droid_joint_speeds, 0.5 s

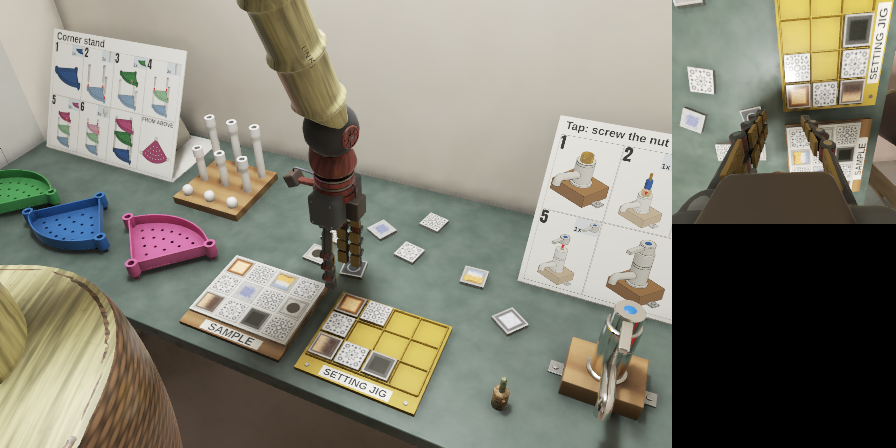R joints 41 36 35 88 0 20 74, 437 -357 68, -1 0 -100, -91 42 1, 56. Torso joints 429. Camera -285 -439 773, 76 9 -64, 7 -100 -6

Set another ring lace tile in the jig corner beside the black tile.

[-0.27, 0.28, -0.18, -0.39, 0.01, 0.29, 0.32, 0.58, 0.000]
